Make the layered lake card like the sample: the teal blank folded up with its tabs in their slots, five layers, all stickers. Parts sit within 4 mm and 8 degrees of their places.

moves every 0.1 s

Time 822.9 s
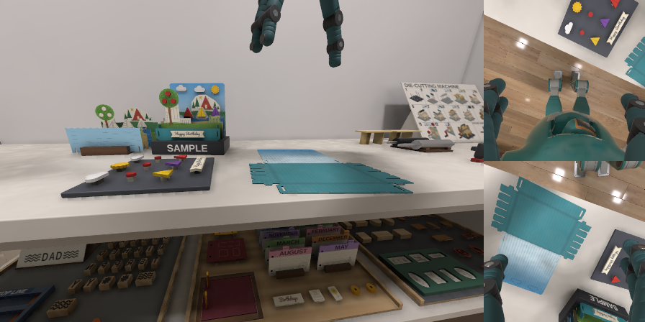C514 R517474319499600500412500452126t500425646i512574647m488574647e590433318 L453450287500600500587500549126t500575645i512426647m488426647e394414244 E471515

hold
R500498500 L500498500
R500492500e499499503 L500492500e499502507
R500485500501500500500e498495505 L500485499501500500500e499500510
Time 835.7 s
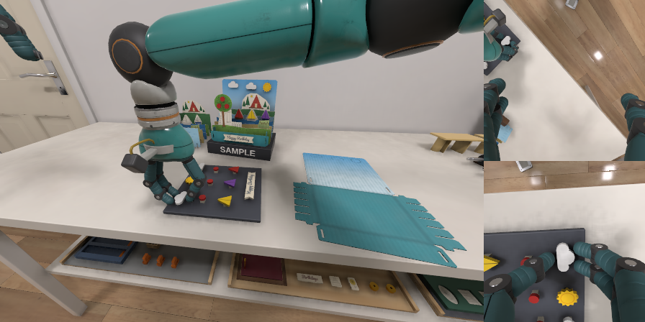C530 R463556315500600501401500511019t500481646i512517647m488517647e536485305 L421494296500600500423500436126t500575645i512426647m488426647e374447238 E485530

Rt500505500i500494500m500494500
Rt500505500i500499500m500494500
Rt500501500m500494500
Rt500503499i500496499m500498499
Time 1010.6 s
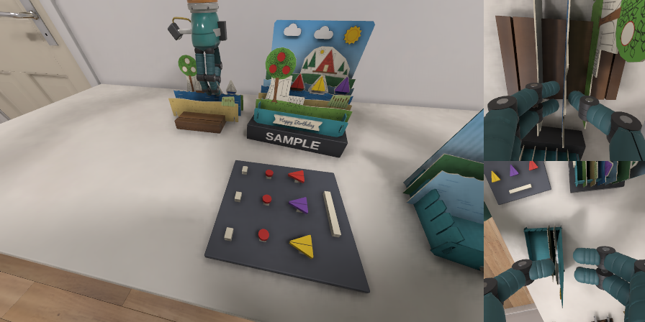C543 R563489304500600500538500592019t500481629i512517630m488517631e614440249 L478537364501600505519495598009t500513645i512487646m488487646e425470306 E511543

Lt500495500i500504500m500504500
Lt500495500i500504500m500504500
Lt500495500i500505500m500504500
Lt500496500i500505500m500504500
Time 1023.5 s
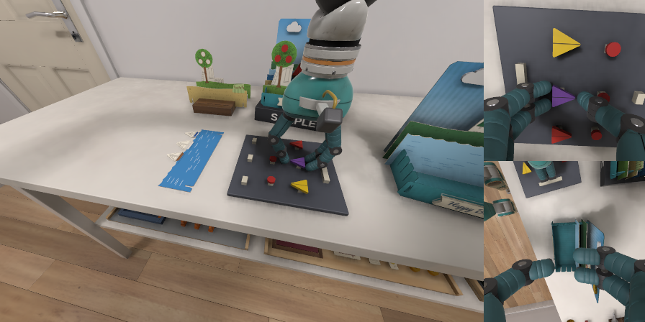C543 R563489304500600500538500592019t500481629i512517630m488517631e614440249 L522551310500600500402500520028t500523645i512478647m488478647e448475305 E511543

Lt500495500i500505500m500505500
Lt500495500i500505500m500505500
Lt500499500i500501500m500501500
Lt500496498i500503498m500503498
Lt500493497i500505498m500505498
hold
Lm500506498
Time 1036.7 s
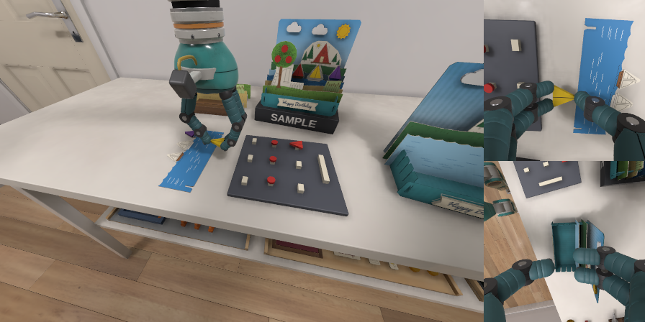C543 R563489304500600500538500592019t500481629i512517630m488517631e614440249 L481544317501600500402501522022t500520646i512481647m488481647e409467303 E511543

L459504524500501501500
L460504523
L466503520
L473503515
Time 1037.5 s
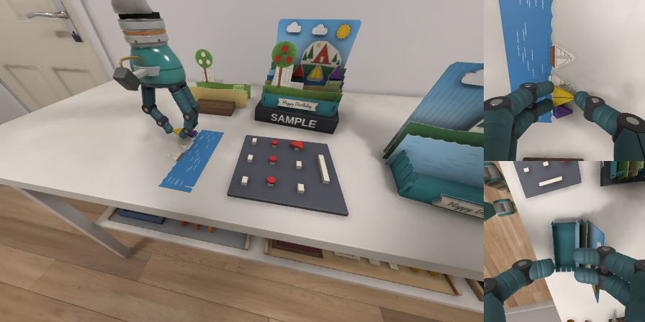C543 R563489304500600500538500592019t500481629i512517630m488517631e614440249 L460546329500600500403500523022t500520646i512481647m488481647e395466297 E511543

hold
L501508501
L502516501500501500500e504506502
L501517501e504506502
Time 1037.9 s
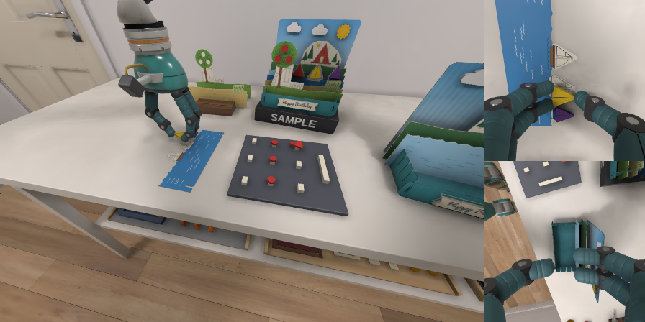C543 R563489304500600500538500592019t500481629i512517630m488517631e614440249 L461550329500600500403500523022t500520646i512481647m488481647e396468298 E511543

L501511501t500495498i500504499m500505498
L500506500t500498500i500501500m500502500
Lt500501500i500499500m500499500
Lt500502500i500498500m500498500
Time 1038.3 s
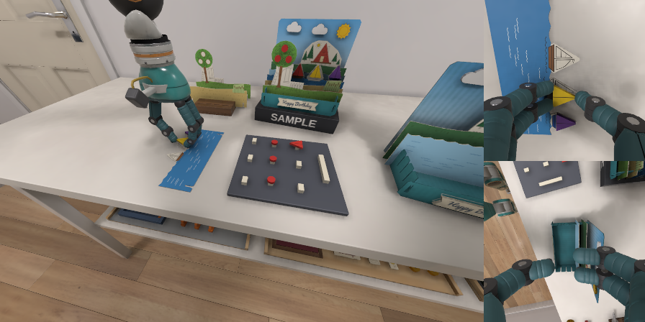C543 R563489304500600500538500592019t500481629i512517630m488517631e614440249 L461553330500600500403500524024t500521646i512480647m488480647e397469298 E511543

Lt500503500i500496500m500496500
Lt500504500i500495500m500495500
Li500497500
hold
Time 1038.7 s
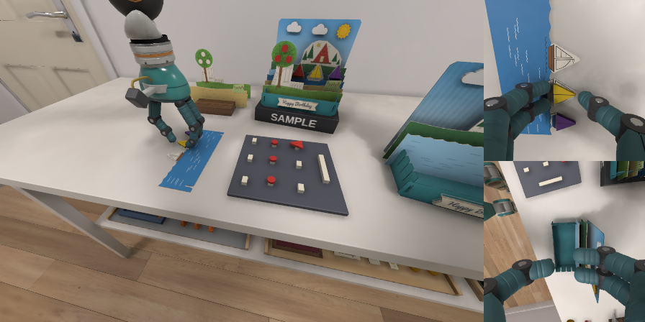C543 R563489304500600500538500592019t500481629i512517630m488517631e614440249 L461553330500600500403500524032t500525646i512476647m488475647e397469298 E511543

hold
hold
L500499500
L500494500m500501500
L500490500
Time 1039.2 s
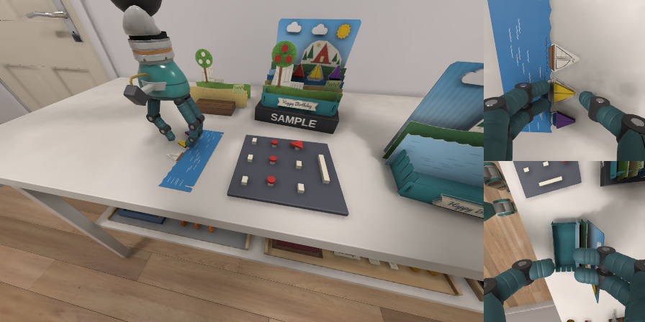C543 R563489304500600500538500592019t500481629i512517630m488517631e614440249 L461551330500600500403500524034t500526646i512475647m488475647e396469298 E511543

L500492501
hold
L500500500
hold
L502500499
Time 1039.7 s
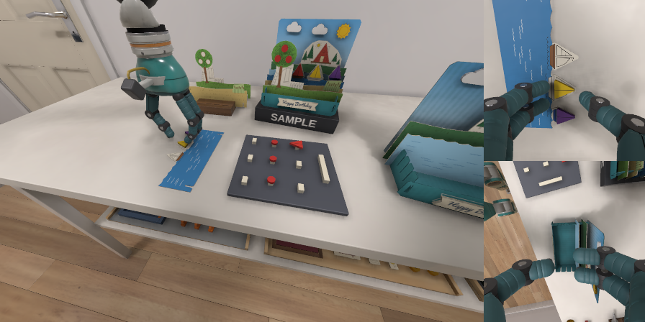C543 R563489304500600500538500592019t500481629i512517630m488517631e614440249 L461550330500600500403500524033t500526646i512475647m488475647e396468298 E511543

L513502496
L524503494
L518505495
L506506498
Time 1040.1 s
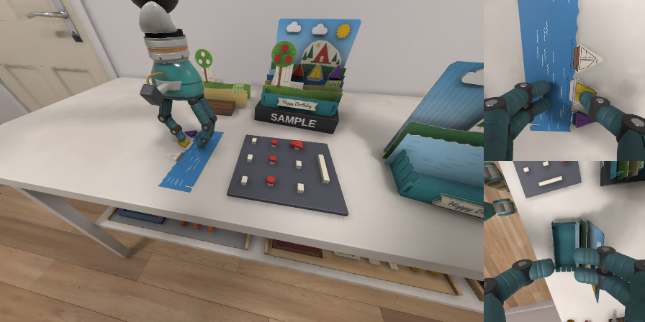C543 R563489304500600500538500592019t500481629i512517630m488517631e614440249 L468551328500600500403500524033t500526646i512475647m488475647e401470300 E511543

L500507500
L500506500
Lt500501500
L500503500t500501500
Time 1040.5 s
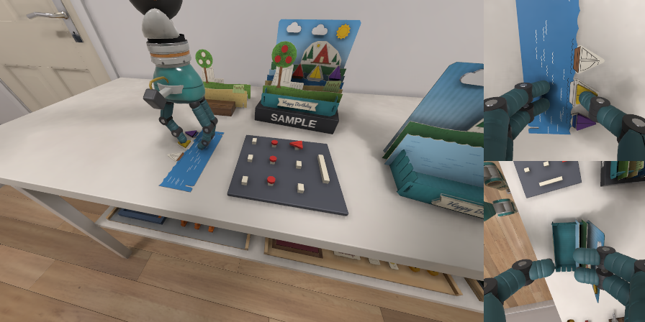C543 R563489304500600500538500592019t500481629i512517630m488517631e614440249 L468552328499600500403499524033t500526645i512475647m488475647e401471300 E511543

L500500500500500499500
L500495500m500500499
L500487500
L500482500
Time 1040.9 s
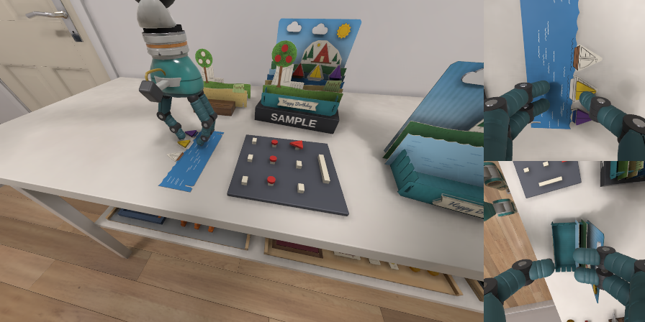C543 R563489304500600500538500592019t500481629i512517630m488517631e614440249 L468548328500600500403500523034t500526646i512475647m488476646e401469300 E511543

L499488500
L500496500
hold
hold
L515496499t500502500i500498500m500498500
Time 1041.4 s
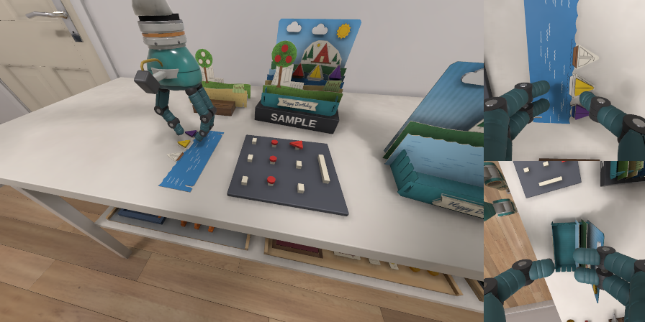C543 R563489304500600500538500592019t500481629i512517630m488517631e614440249 L468546328500600500403500523034t500526646i512475647m488476646e400468300 E511543

L532493498e526498510
L543492498500499500500e536498513
L546493498
L548494497500499500500
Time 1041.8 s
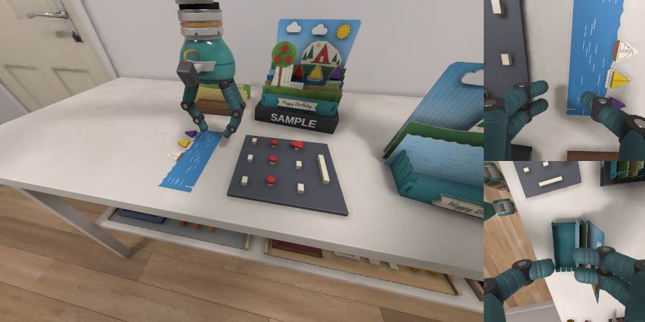C543 R563490304500600500538500592019t500481629i512517630m488517631e614440249 L485543327500600500403500523037t500528646i512474647m488474646e414468305 E511543

L548492497500499500500
L549492497500499500500
L548493497500499500500
L548493497
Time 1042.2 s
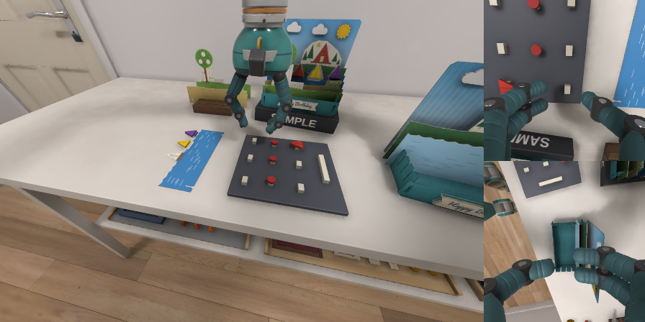C543 R563489304500600500538500592019t500481629i512517630m488517631e614440249 L506540326500600500402500521037t500528646i512474647m488474646e434469307 E511543

L546493497500499500500e545497497
L540494498e540496495
L532496498e531498495
L518498498e517500497
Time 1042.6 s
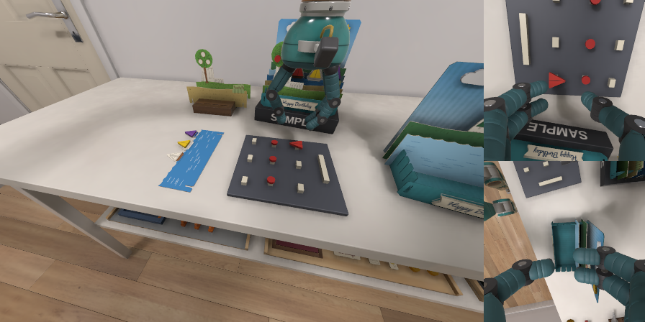C543 R563489304500600500538500592019t500481629i512517630m488517631e614440249 L523537324500600500402500520037t500528646i512474647m488474646e451468305 E511543

hold
L500499501
hold
L500502500
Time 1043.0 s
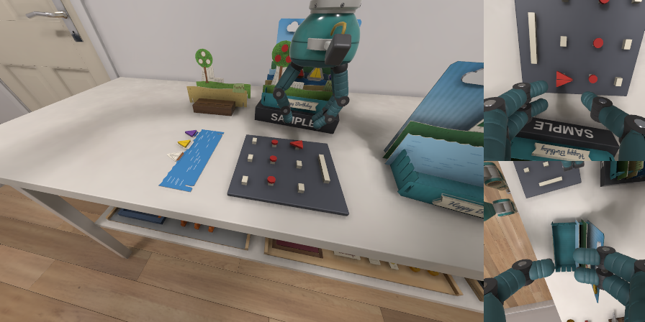C543 R563489304500600500538500592019t500481629i512517630m488517631e614440249 L525537324500600500402500520037t500528646i512474647m488474646e453468305 E511543

L500511500
L499521499500499499500
L499525499
L499524500500500500500
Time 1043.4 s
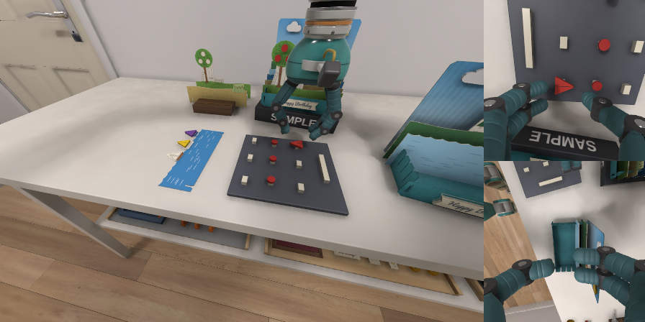C543 R563489304500600500538500592019t500481629i512517630m488517631e614440249 L525544324501600500402501519037t500528646i512474647m488474646e452472305 E511543

L500519500
L500514499
L500507500
L500502500
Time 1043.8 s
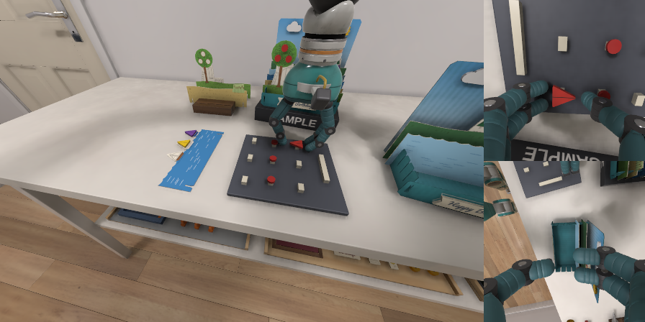C543 R563489304500600500538500592019t500481629i512517630m488517631e614440249 L525551324500600500402500520037t500528646i512474647m488474646e453476304 E511543

hold
Lt500496500i500505500m500504500
Lt500495500i500506500
Lt500495500m500504500
Lt500495500i500506500m500504500
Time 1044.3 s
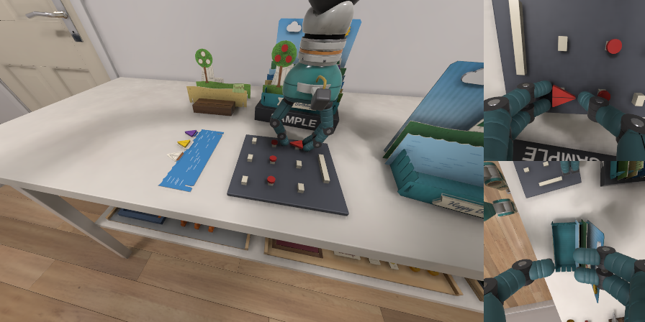C543 R563489304500600500538500592019t500481629i512517630m488517631e614440249 L525551324500600500402500520029t500524646i512478647m488477646e453476304 E511543

Lt500495500i500506500m500504500
Lt500495500i500501499m500504500
Lt500500499i500500499m500504500
Lt500497499i500504499m500501500
Lt500494498i500508498m500503499
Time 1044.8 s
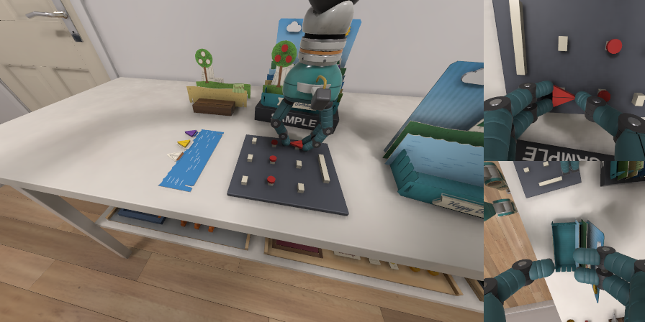C543 R563489304500600500538500592019t500481629i512517630m488517631e614440249 L525551324500600500402500520023t500520645i512481647m488480647e453476304 E511543

Lt500492498m500504498
Lt500493498
hold
Lm500504499
L500497500
L500493500
L500487500
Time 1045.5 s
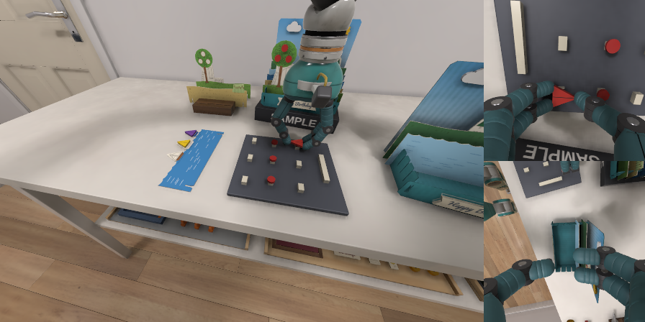C543 R563489304500600500538500592019t500481629i512517630m488517631e614440249 L525549324500600500402500520022t500520645i512481647m488480646e453475304 E511543

L500483500
L500479500
L500478500e498485502
L499485500
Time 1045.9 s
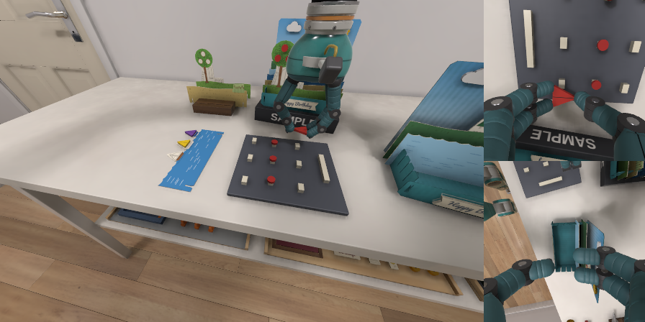C543 R563489304500600500538500592019t500481629i512517630m488517631e614440249 L525541324501600500402501520022t500520645i512481647m488480646e452470305 E511543

hold
L500500500
hold
L498500500
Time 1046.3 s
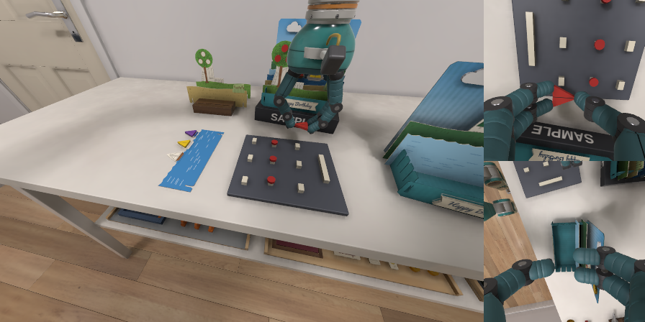C543 R563489304500600500538500592019t500481629i512517630m488517631e614440249 L525539324500600500402500520022t500520645i512481647m488480646e452469305 E511543

L485502499
L469503498
L458504497
L454504497
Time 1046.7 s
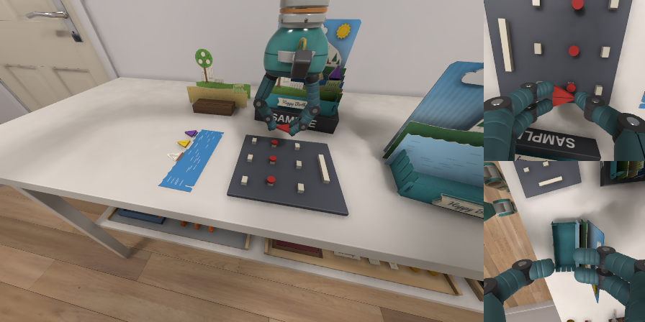C543 R563489304500600500538500592019t500481629i512517630m488517631e614440249 L513541323501600500402501520022t500520645i512481647m488480646e440469307 E511543

L453504496e455496500
L453503496e455494498
L453504496e456495495
L452505496
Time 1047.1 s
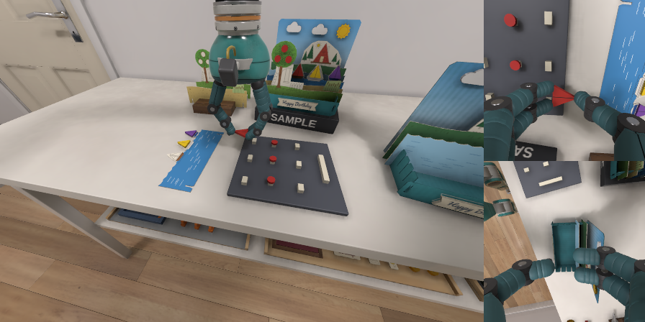C543 R563490304500600500538500592019t500481629i512517630m488517631e614440249 L492542322501600500402501520022t500520645i512481647m488480646e419468306 E511543

L453503497
L453504497
L454504497500501501500
L456504497
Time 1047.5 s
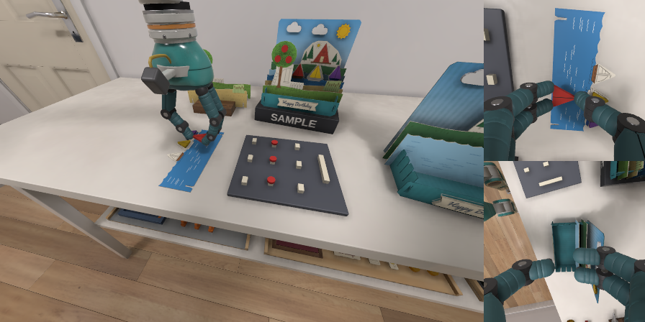C543 R563489304500600500538500592019t500481629i512517630m488517631e614440249 L472544320501600500402501520022t500520645i512481647m488480646e401466300 E511543

L461504497
L469503498
L483501499
hold
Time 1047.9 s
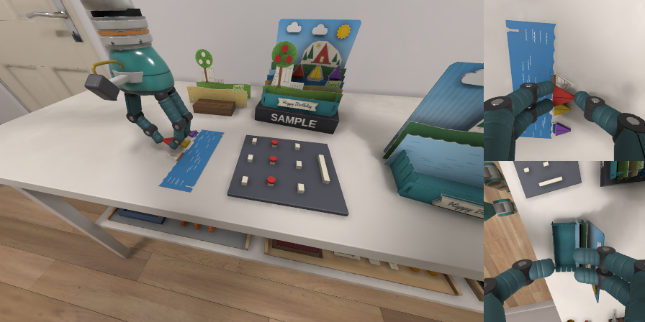C543 R563489304500600500538500592019t500481629i512517630m488517631e614440249 L458545319500600500402500521022t500520645i512481647m488480646e390465294 E511543

hold
hold
L500509501500499501500
L500518501e505506503
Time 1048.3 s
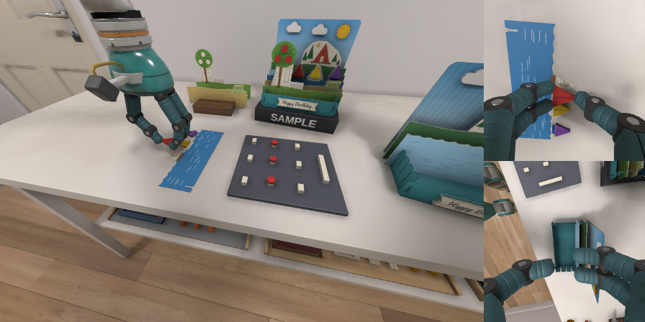C543 R563489304500600500538500592019t500481629i512517630m488517631e614440249 L458547319500600500402500520022t500520645i512481647m488480646e390466295 E511543

L500518500
L501512501t500495498i500505499m500504499
L500507500t500498500i500502500m500501500
Lt500501500i500499500m500499500
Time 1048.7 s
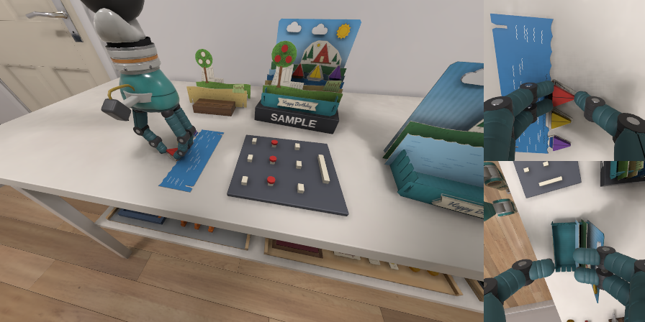C543 R563489304500600500538500592019t500481629i512517630m488517631e614440249 L458553320499600500402499520023t500520645i512480647m488480646e392468295 E511543

Lt500502500i500498500m500498500
Lt500503500i500497500m500496500
Lt500504500i500496500m500496500
Li500496500m500498500
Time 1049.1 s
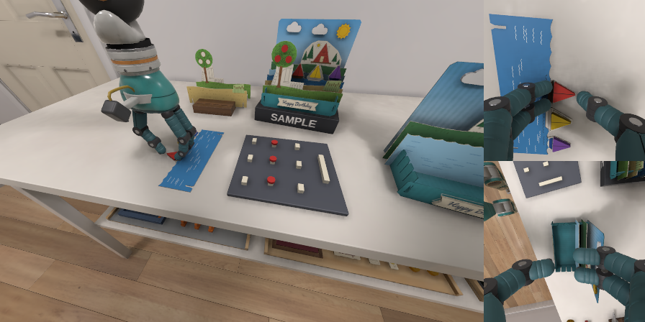C543 R563489304500600500538500592019t500481629i512517630m488517631e614440249 L458553319499600500402499520030t500523646i512478647m488476646e392468295 E511543

hold
Li500499499
Lt500501500
L500499500
L500494500
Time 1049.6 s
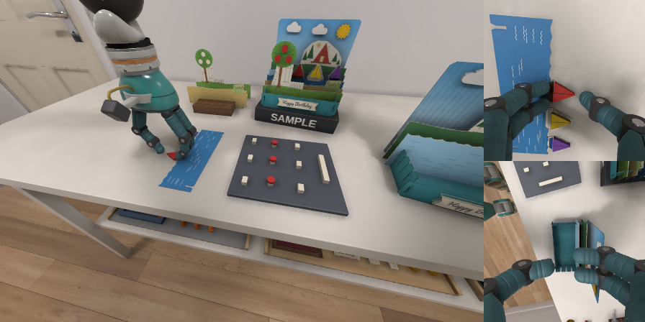C543 R563489304500600500538500592019t500481629i512517630m488517631e614440249 L458552319499600500402499520033t500526646i512475646m488476646e392468295 E511543

L500490500
L500492500
hold
hold
hold
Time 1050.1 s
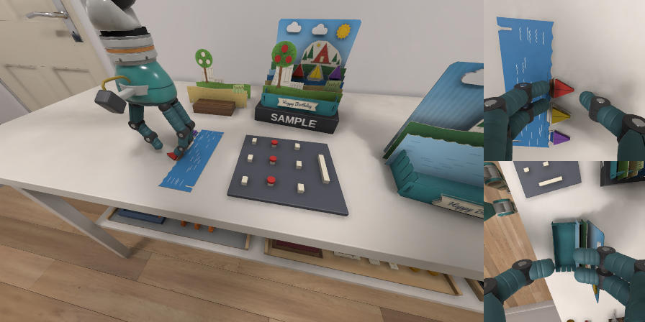C543 R563489304500600500538500592019t500481629i512517630m488517631e614440249 L458550319499600500402499520034t500526646i512475646m488476646e391466295 E511543

L513501497
L524503495
L519505496
L507506498
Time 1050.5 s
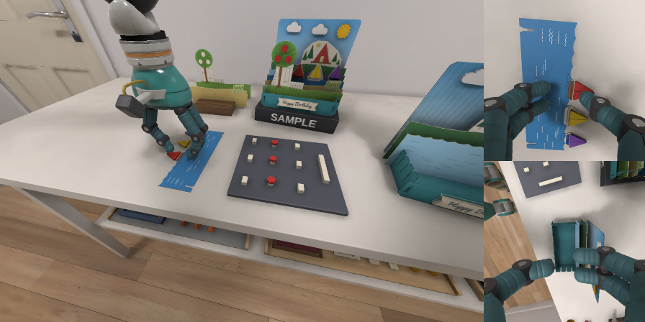C543 R563489304500600500538500592019t500481629i512517630m488517631e614440249 L465551318499600500402499520034t500526646i512475646m488476646e396468298 E511543

L500506500
L499505500
L500504500
L500503500
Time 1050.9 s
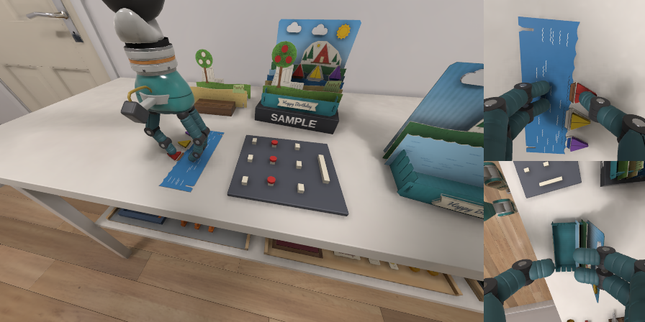C543 R563489304500600500538500592019t500481629i512517630m488517631e614440249 L465552318499600500402499520033t500526645i512475646m488476646e397469298 E511543

L500499500
L500494500
L500486500
L500482500
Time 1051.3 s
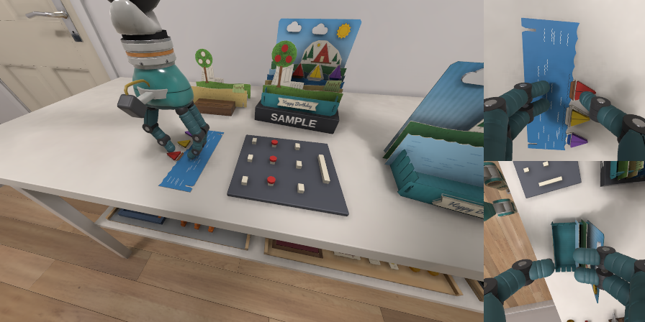C543 R563489304500600500538500592019t500481629i512517630m488517631e614440249 L465549318499600500402499520034t500526646i512475646m488476646e396468298 E511543

L500489499
L500497500
hold
hold
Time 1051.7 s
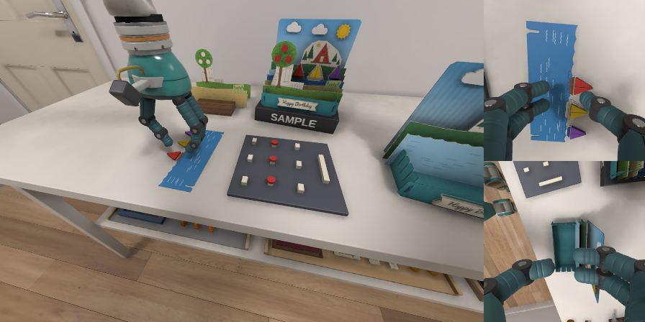C543 R563489304500600500538500592019t500481629i512517630m488517631e614440249 L465546318499600500402499520034t500526646i512475646m488476646e396466298 E511543

Ri500501501
Rt500494507i500507507m500506506
Rt500476516i500524516m500524515
Rt500460517i500543516m500543516 L500500500
Rt500456510i500548509m500548509
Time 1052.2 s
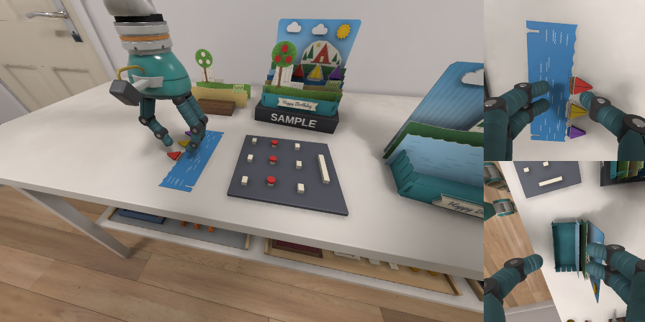C543 R563489304500600500538500592063t500460645i512540646m488540646e614440249 L465546318499600500402499520034t500526646i512475646m488476646e396466298 E511543

Rt500467501i500533501
Rt500481497i500517498m500517498
hold
Ri500502499
